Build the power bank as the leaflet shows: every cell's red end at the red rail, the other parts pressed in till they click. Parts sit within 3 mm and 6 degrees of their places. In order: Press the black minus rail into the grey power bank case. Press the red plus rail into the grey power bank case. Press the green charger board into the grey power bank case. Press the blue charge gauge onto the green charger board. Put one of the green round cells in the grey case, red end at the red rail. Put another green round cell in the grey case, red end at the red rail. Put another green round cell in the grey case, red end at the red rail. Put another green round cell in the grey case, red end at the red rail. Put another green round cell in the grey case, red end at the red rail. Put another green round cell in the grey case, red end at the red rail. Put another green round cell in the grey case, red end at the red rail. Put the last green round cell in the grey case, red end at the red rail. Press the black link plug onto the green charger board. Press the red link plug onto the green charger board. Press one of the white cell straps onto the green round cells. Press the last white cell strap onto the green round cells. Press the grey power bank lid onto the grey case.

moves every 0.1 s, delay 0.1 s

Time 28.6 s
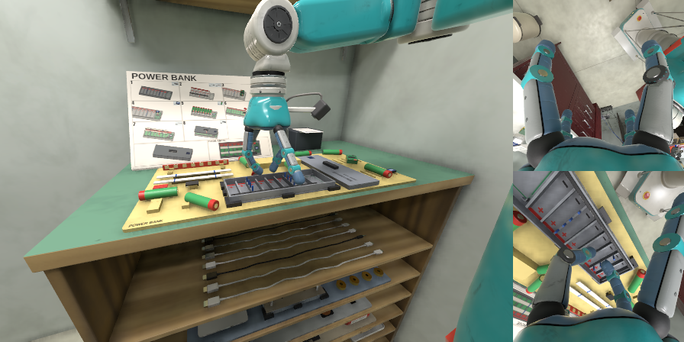C520 R504527338499600501414500449015t500486624i596500609m500514623r404500609e575461350 L397436240501600500574500567126t500573623i573500623m500427623r427500623e399416177 E459521

R465499531500467500500
R463499533501465501500e466506504
R462499534501463501500e464505502
R463499534501463500500e463507500
R464500533501465500500e461508498
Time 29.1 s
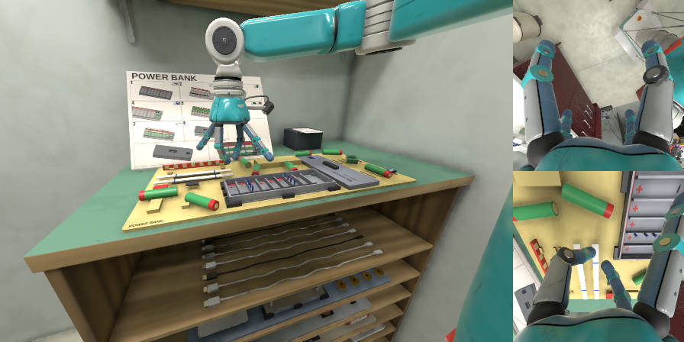C521 R484527356499600500461500408015t500486624i596500609m500514623r404500609e557465352 L397436240501600500574500567126t500573623i573500623m500427623r427500623e399416177 E459521

R466500531501467501500
R469502528501470501500
R473503524501474501500
R479503519501479500500
R487502512501486500500
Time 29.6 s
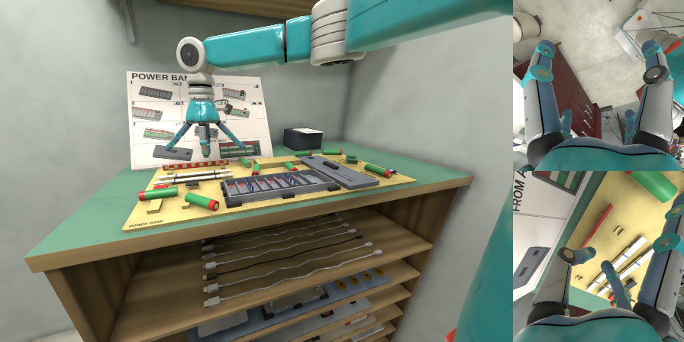C521 R466528372499600500519500402015t500486624i596500609m500514623r404500609e535470349 L397436240501600500574500567126t500573623i573500623m500427623r427500623e399416177 E459521

R494500505
hold
hold
hold
R501503499
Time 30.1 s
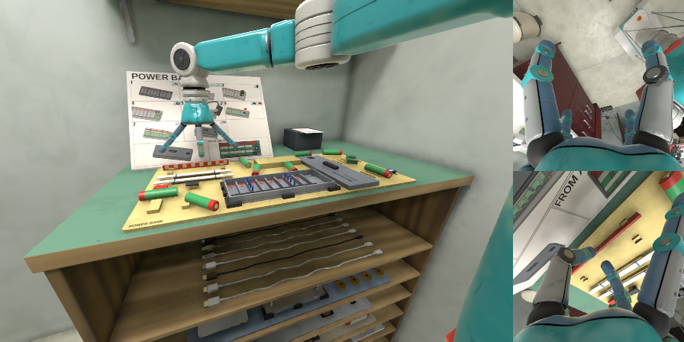C521 R462529375499600500531500405015t500486624i596500609m500514623r404500609e530472347 L397436240501600500574500567126t500573623i573500623m500427623r427500623e399416177 E459521

R502508498
R501511498
R501510500
R500508499
R500505499
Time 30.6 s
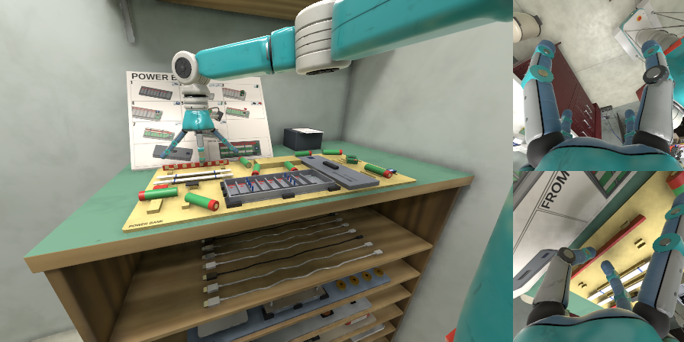C521 R462534375499600500530501405015t500486624i596500609m500514623r404500609e530474347 L397436240501600500574500567126t500573623i573500623m500427623r427500623e399416177 E459521

R501503499
hold
hold
R500499500t500505500m500496500
Rt500506500m500495500
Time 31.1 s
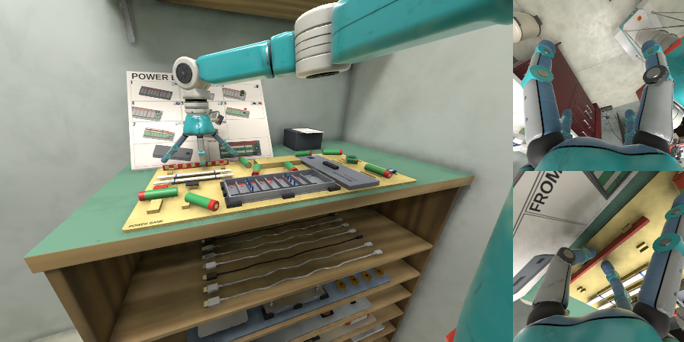C521 R463536375499600500530501405015t500486624i596500609m500514623r404500609e530475347 L397436240501600500574500567126t500573623i573500623m500427623r427500623e399416177 E459521

Rt500506500m500495500
Rt500506500m500494500
Rt500506500m500494500
Rm500494500
Rt500503498m500495497
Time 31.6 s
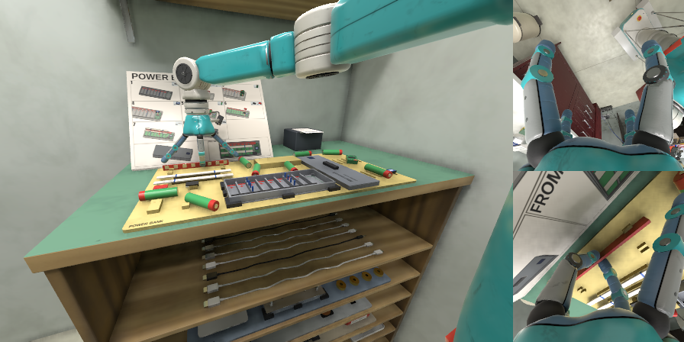C521 R462536375499600500530501405002t500494624i596500609m500508624r404500609e530475347 L397436240501600500574500567126t500573623i573500623m500427623r427500623e399416177 E459521

Rt500505496i498500502m500491494r502500502
Ri496500504m500492494r504500504
Rt500508496i495500504m500490495r505500504
Ri495500504m500491496r505500504
hold
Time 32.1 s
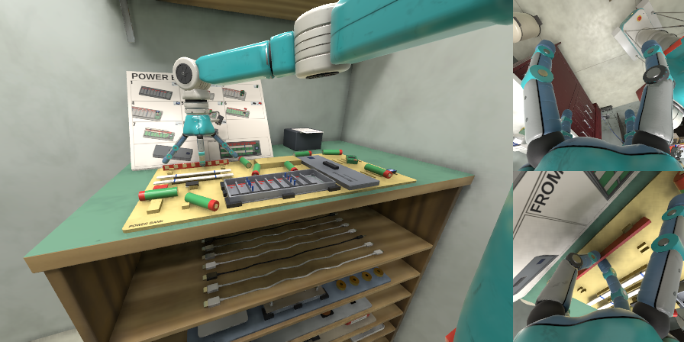C521 R462536375499600500530501405000t500494624i593500612m500507623r407500612e530475347 L397436240501600500574500567126t500573623i573500623m500427623r427500623e399416177 E459521

Rt500507497i496500503m500490495r504500503
hold
hold
R501490499
R502482498
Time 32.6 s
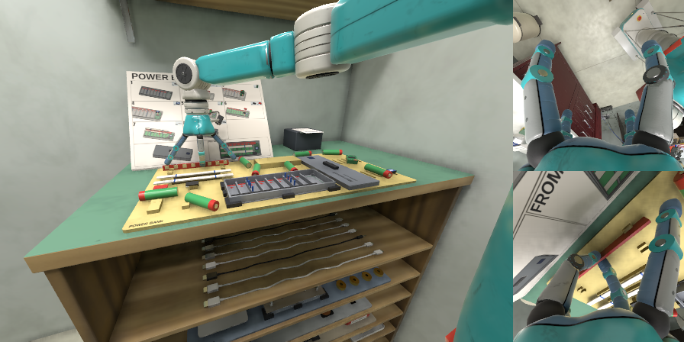C521 R462536375499600500530501405000t500495624i588500615m500508624r411500615e530475347 L397436240501600500574500567126t500573623i573500623m500427623r427500623e399416177 E459521

R509478494i498500501r502500501
R519478490e525483507
R528481485
R535487481i498500501r503500502
R541494477
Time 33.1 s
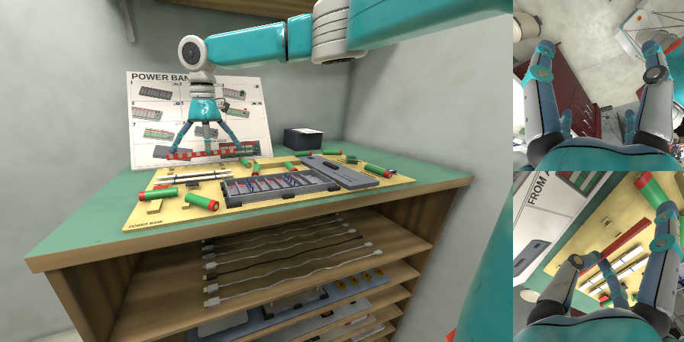C521 R470526371499600501530501405000t500495624i585500617m500508624r414500616e540468350 L397436240501600500574500567126t500573623i573500623m500427623r427500623e399416177 E459521

R545497476
R546499475
R545502475
R542506476
R538508479e535494493
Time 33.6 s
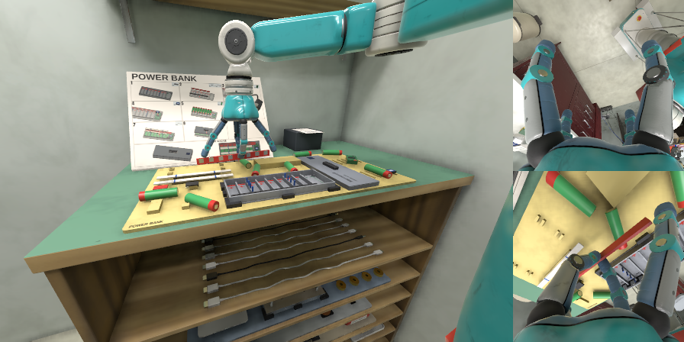C521 R493526358499600501530501405000t500495624i584500617m500508624r417500618e566465352 L397436240501600500574500567126t500573623i573500623m500427623r427500623e399416177 E459521

R532508482
R525507486
R514504492
hold
hold
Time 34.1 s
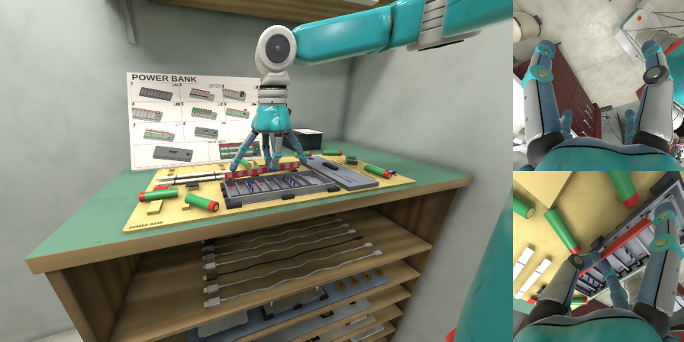C521 R509533346499600501529501404000t500495624i584500617m500508624r417500618e581466343 L395439238501600500576500566126t500573623i573500623m500427623r427500623e396419174 E459521

hold
hold
R500501500499499500500
R499504501499498501500
R499506501
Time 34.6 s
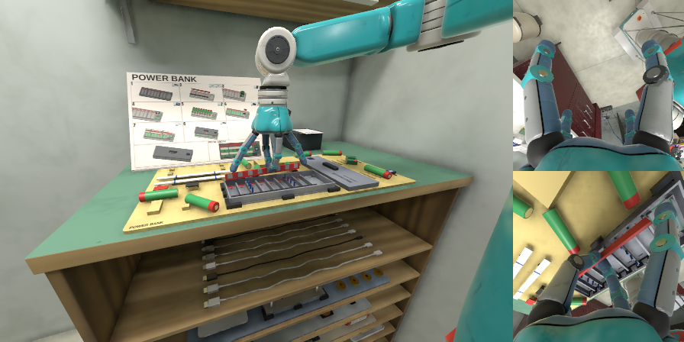C521 R509534346499600500530500404000t500495624i584500617m500508624r417500618e580466343 L395439238501600500576500566126t500573623i573500623m500427623r427500623e396419174 E459521

R500506500
R501504500
R501504500t500505497i499500501m500492496
Rt500502499i499500500m500497499r501500500
Rt500499500i500500499m500501500
